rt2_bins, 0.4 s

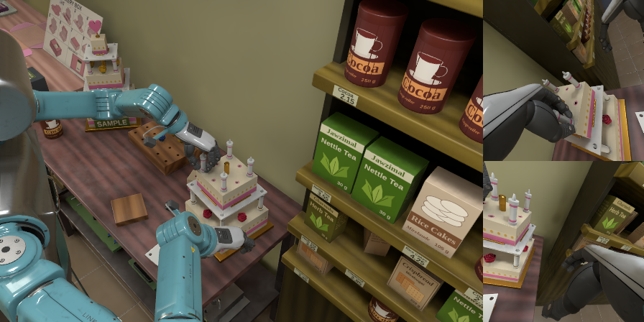R 490 -211 193, 4 26 -96, 98 -17 -1, 78, tips 15 0 124, 21 93 125, 4 93 125. L 542 29 236, 5 3 -100, -85 52 -3, 10, tips 15 -33 124, 24 -57 125, 6 -59 125. Base. Camera 247 -720 1007, 35 64 -68, 89 -46 3

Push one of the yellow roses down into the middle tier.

0 128 128 128 128 128 128 48 128 128 128 128 128 128 128 128 128 128 128 128 128 128 128 163 128 133 128 127 121 128 128 122 128 128 128 128
